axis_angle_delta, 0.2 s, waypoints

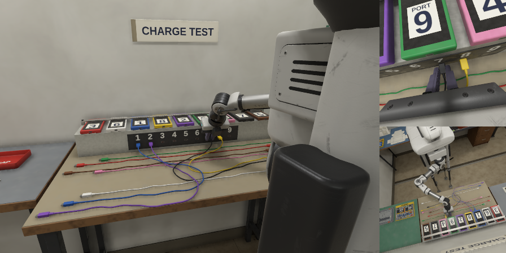R 834 -149 47, 57 -10 -82, -17 -99 1, 15. Base. Camera 54 271 410, 87 -36 -33, -38 -92 0

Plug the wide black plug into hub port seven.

position: 0.0 0.1 0.2; rotation: 0.73 -0.41 0.55 0.4; gripper: 2.5
base: 0.0 0.0 0.0
